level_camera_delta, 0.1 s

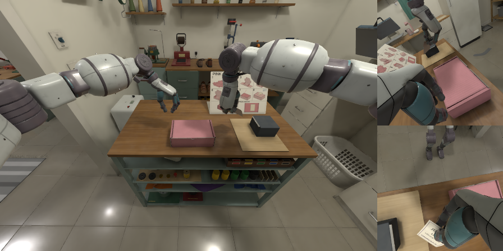R 234 344 557, 50 71 50, -49 71 -51, 0, tips 22 49 153, 29 65 153, 6 64 154. L -112 388 605, -1 100 -9, -100 -1 -2, 18, tips 22 -39 153, 30 -77 155, 6 -77 154. Base. Head 0 40. Camera 1366, 0 64 77, 100 0 0

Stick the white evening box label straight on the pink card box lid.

R457504493500479500500t500512496i500495498m500495498 L500500500500500500501t500501500i500500500m500499500 B500500500
